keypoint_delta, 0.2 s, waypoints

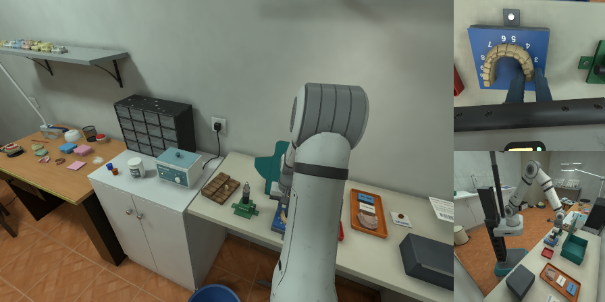R 211 644 541, 1 100 -1, -96 1 28, 14. Base. Camera 692, 0 56 83, 100 0 0

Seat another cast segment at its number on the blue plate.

R500502500495501501504500499
